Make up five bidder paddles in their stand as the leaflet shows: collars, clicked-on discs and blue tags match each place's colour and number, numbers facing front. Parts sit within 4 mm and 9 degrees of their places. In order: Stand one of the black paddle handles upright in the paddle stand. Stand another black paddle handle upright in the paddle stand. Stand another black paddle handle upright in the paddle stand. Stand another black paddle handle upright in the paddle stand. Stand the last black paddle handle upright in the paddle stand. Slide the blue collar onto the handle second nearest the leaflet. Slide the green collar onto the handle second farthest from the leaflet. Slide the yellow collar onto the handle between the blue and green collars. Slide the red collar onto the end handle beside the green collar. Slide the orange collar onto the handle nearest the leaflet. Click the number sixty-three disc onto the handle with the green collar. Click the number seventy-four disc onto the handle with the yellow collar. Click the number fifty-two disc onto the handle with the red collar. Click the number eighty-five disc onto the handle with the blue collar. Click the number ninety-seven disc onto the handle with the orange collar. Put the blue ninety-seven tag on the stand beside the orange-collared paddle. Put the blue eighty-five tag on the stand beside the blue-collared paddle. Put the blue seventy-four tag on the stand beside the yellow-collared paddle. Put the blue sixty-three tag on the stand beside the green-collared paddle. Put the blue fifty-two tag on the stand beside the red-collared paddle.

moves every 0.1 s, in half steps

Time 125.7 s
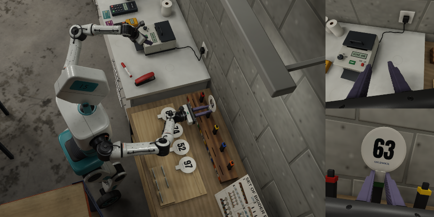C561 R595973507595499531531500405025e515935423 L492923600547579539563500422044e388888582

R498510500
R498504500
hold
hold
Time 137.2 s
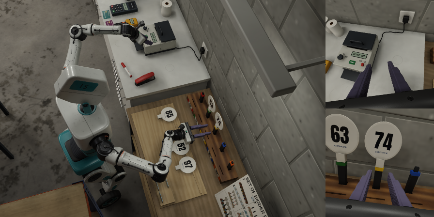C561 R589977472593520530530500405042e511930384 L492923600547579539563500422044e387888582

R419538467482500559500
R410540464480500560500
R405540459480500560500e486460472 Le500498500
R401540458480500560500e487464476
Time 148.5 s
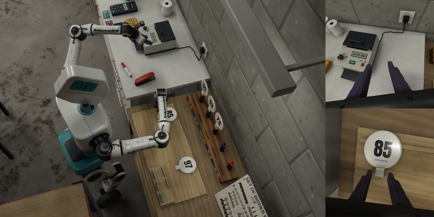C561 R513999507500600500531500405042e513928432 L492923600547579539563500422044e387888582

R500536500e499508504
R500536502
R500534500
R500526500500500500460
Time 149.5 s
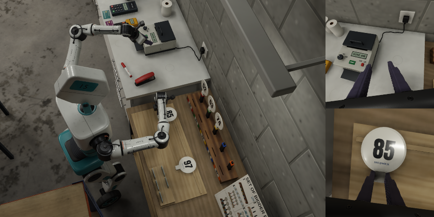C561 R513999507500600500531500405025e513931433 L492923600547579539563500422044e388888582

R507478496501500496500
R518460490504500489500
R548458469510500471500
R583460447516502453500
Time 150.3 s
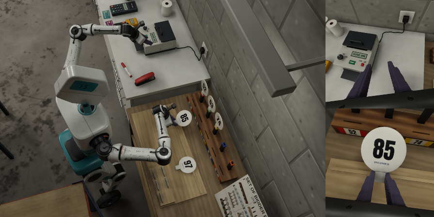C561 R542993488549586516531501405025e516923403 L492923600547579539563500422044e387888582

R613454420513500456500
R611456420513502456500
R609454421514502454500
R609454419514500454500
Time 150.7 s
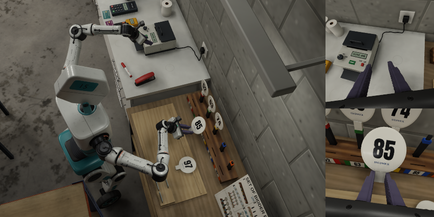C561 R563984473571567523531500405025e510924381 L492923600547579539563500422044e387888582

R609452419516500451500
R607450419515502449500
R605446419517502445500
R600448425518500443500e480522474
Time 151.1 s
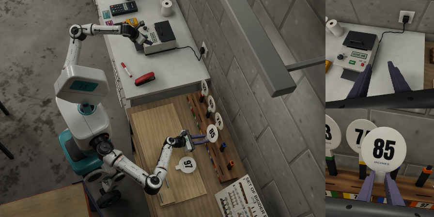C561 R587973455590534528530500405025e502928367 L492923600547579539563500422044e387888582

R591460447516500451500
R580472474511500465500
R563486498506500480500
R547494510
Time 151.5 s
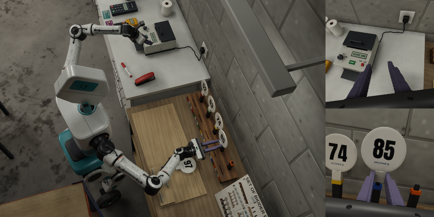C561 R606966445595502530530500405025e503933369 L492923600547579539563500422044e387888582

R527496510
hold
hold
hold
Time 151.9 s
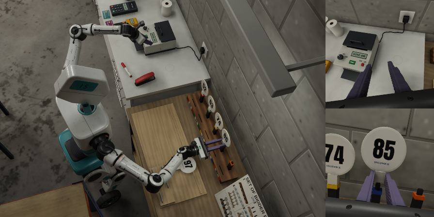C561 R610966446595500530530500405025e505933372 L492923600547579539563500422044e387888582

hold
R511504506
R520508508
R516516507
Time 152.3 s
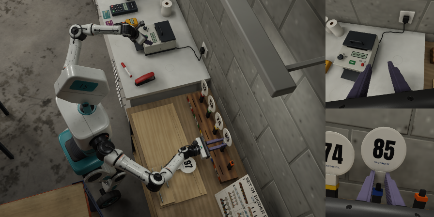C561 R613967447595500530530500405025e506934374 L492923600547579539563500422044e387888582

R507520503
R500524500
R500524498
R500516500
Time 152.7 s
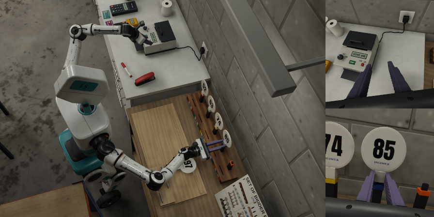C561 R613972447595500530530500405025e507936376 L492923600547579539563500422044e387888582

hold
hold
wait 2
R500508500
R500518500
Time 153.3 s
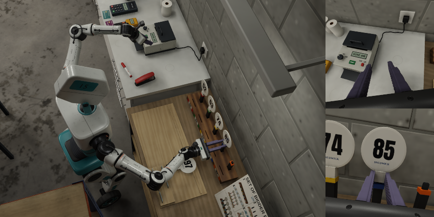C561 R613972447595500530530500405025e507937376 L492923600547579539563500422044e387888582

R500524500
R500530500
R500538500
R500544500499500504500e505506511
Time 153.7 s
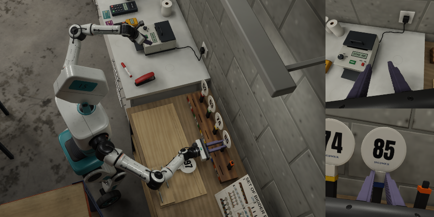C561 R613973447595497530530500405025e507939378 L491923600548579539563500422044e387888582

R500544500
R500542502
R500530500
R500516500
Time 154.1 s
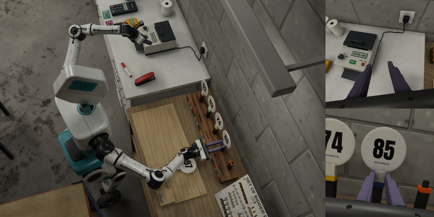C561 R613974447595496530530500404025e507938378 L491923600548579539563500422044e387888582

R500502500
R498492500
R498490500
R500490500
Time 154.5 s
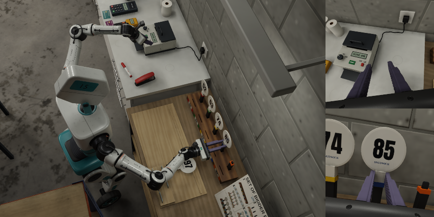C561 R613973447595500530530500405025e507937376 L492923600547579539563500422044e388888582

hold
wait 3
R498498500
hold
hold
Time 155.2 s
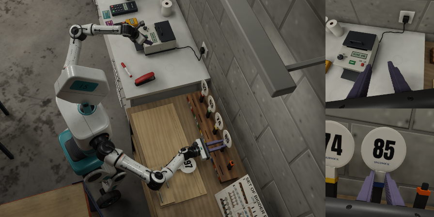C561 R613972447595500530530500405025e507936376 L492923600547579539563500422044e387888582

hold
R498506500
R498510500500500500517
hold
R500502500500500502500
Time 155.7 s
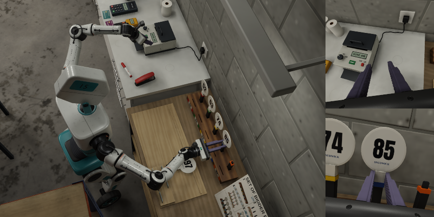C561 R613973447595499530530499405025e507937377 L492923600547579539563500422044e387888582

R500500500
R498500498
R480500494
R460502486498500502500
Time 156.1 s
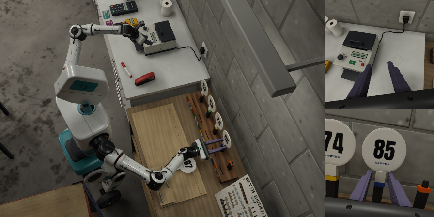C561 R611973447595500530530500405042e506937375 L492923600547579539563500422044e387888582

R446508479495500513500
R439516475491500526500
R437522475488500539500
R437532473485500551500
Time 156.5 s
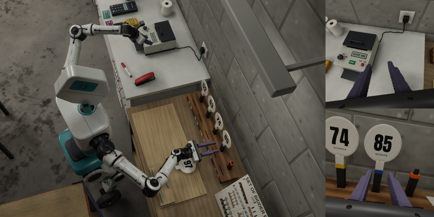C561 R599976442594519529530500404042e500931364 L492923600547579539563500422044e387888582

R430536470483500555500
R421538466482498557500
R412540464482498557500
R403540460482500559500
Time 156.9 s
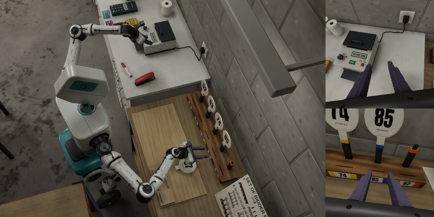C561 R584983435580554525530500405042e493925356 L492923600547579539563500422044e387888582

R399540459480500560500
R399538459480498560500
R403536460481498562500
R407532459481500562500
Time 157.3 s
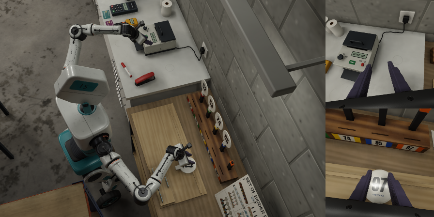C561 R560992425545588514531500405042e490923353 L492923600547579539563500422044e387888582

R417528465482500557500e521486520 Le500500500
R428522469481500553500
R446512477485500544500
R464508485489500533500
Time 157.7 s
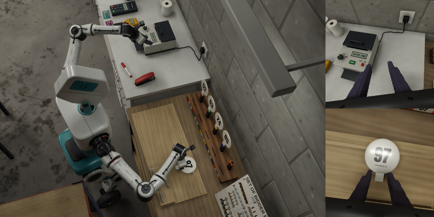C561 R544997419508600503531500405042e494921357 L492923600547579539563500422044e387888582

R482504492494500518500
hold
hold
hold
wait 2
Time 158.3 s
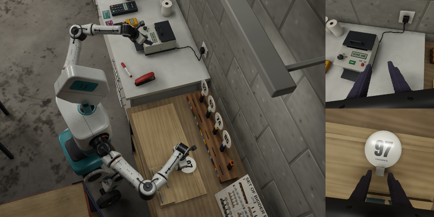C561 R542997418500600500531500405042e496921359 L492923600547579539563500422044e387888582

hold
hold
R502502500
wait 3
R500514500
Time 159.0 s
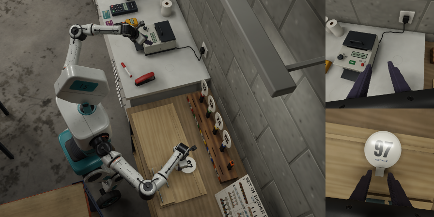C561 R542998418500600500531500405042e496921359 L492923600547579539563500422044e387888582

R498528500
R498536498
R500534500
R500532500
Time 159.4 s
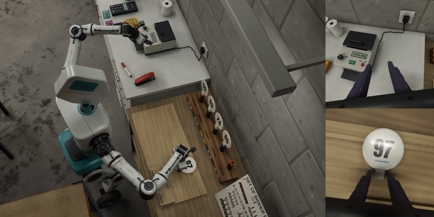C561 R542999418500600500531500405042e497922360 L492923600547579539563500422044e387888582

R500526500500500500460
R500514500500500500460
R500504500500500500460
hold
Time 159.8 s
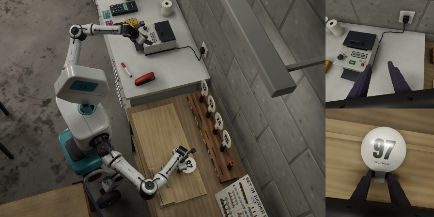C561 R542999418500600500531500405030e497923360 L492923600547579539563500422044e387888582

R500500500500500500470
hold
R500496500
R504478501501500496500
R515460501504500489500
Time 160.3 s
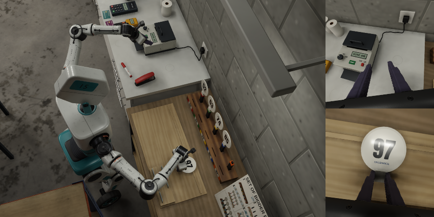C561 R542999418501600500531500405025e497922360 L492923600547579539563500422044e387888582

R539456500510500471500
R563462498515500456500
R585460496519502445500
R599454495520502440500
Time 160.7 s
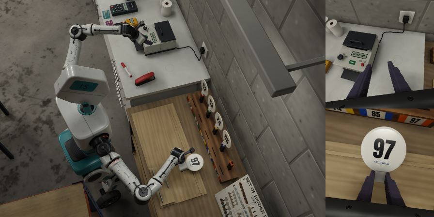C561 R555997417530595510530500405025e489923352 L492923600547579539563500422044e387888582

R607448495521500438500
R613442493521500438500
R615438493519500438500
R613438492518500441500
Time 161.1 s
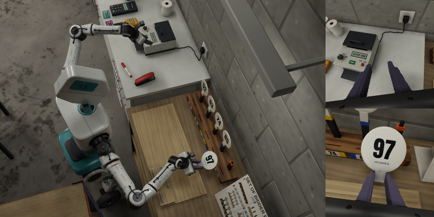C561 R579985416569569522530500405025e483925347 L492923600547579539563500422044e387888582

R592448492517500447500
R570458493515500456500
R560462495512500462500
R554466496511500465500
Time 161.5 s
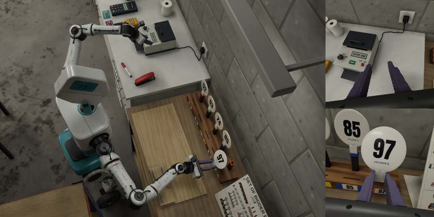C561 R597975414588539528530500405025e484925348 L492923600547579539563500422044e387888582

R548472496511502467500
R542472495511502467500
R542470497511500467500
R552472505509500467500e543506536
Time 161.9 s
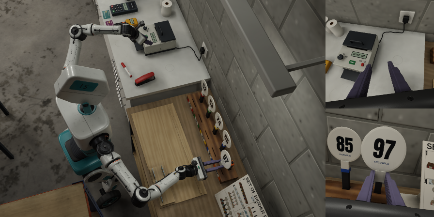C561 R607969413594515530530500405025e489927352 L492923600547579539563500422044e387888582

R564476511508500472500
R559482516506500482500
R542498513
R522498507
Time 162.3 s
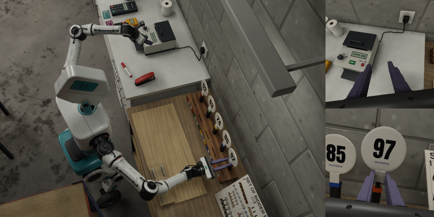C561 R618966416595500530530500405025e498929362 L492923600547579539563500422044e387888582

R509498502500500500500
hold
hold
R511504504
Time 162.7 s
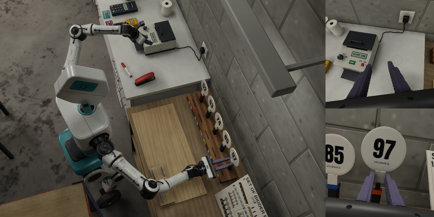C561 R620966416595500530530500405025e499929362 L492923600547579539563500422044e387888582

R520510508
R516516507
R507522503
R500524500
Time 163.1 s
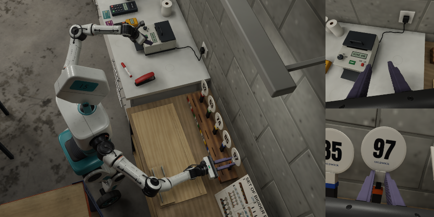C561 R623969418595500530530500405025e501931366 L492923600547579539563500422044e387888582

R500524500
R500516500
hold
hold
hold
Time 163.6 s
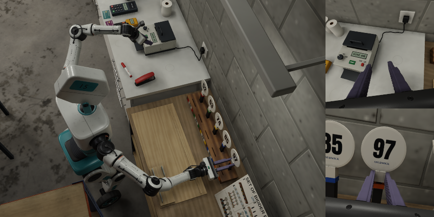C561 R623972418595500530530500405025e502932367 L492923600547579539563500422044e387888582

R500510500
R500518500
R500524500
R500528500
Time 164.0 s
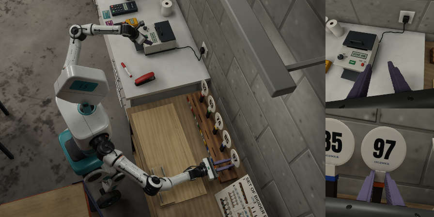C561 R623973417595499530530500405025e503933368 L491923600547579539563500422044e387888582

R500538500
R500544500
R498544500
R498542502
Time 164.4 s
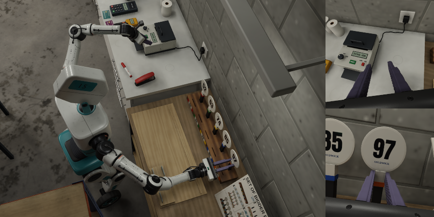C561 R623974417595496530530500405025e503935370 L491923600548579539563500422044e387888582

R500530502
R500516502e499490494
R500502500e498482492
R498492500e495488489
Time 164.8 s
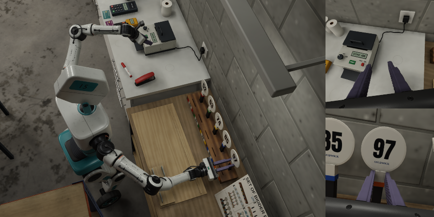C561 R623974418595499530530500405025e503932369 L492923600547579539563500422044e387888582

R498490500e496492493
hold
R500496500
hold
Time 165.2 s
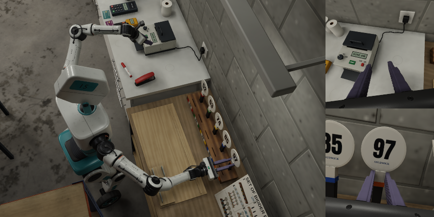C561 R623972418595500530530500405025e503931368 L492923600547579539563500422044e387888582

R500500500
R500504500
R500510500500500500517
hold
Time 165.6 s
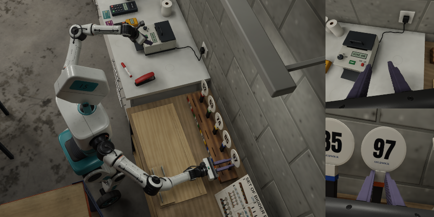C561 R623974417595500530530500405026e503932368 L492923600547579539563500422044e387888582

hold
hold
R496500499
R476500493
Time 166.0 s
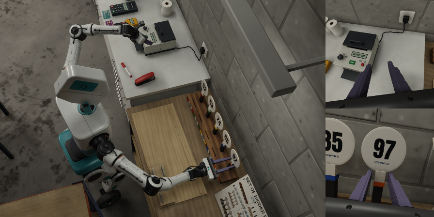C561 R622974417595500530530500405042e503932368 L492923600547579539563500422044e387888582

R457494489500500498500
R445470494501498496500
R440442507503496493500
R442410523504494489500
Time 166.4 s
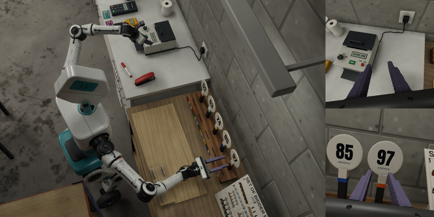C561 R609965417595497532532500405042e496929359 L492923600547579539563500422044e387888582

R445388537505492485500
R445378541505490485500
R445374539505490487500
R443374537505492487500
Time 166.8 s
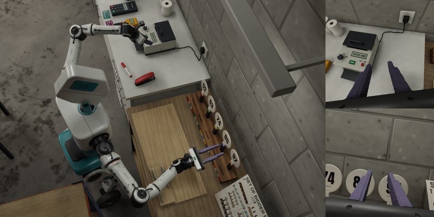C561 R599942425592487536537500407042e487925350 L492923600547579539563500422044e387888582

R441376538505492487500
R441378538506492489500
R440378536506494489500
R440380536506494489500
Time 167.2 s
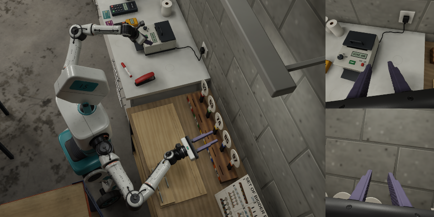C561 R584912434588477540542500409042e481924346 L492923600547579539563500422044e387888582

R440380536506494489500
R438380534506494489500
R437378532506494489500
R437380532504494491500
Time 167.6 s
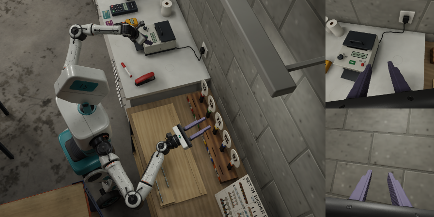C561 R572888440585469543545500411042e481923346 L492923600547579539563500422044e387888582

R437380532504494491500
R436380533506494490500
R436380533506494490500e533476530
R436382533506494490500e536466531
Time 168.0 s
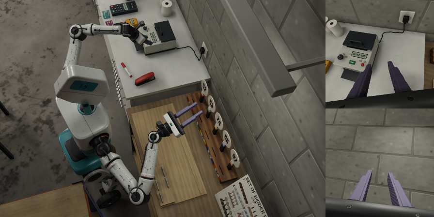C561 R558862447581462545549500413042e487919351 L492923600547579539563500422044e387888582

R435380531506494489500e535454537
R435382531504494491500
R435382529504494491500
R435382529506496490500
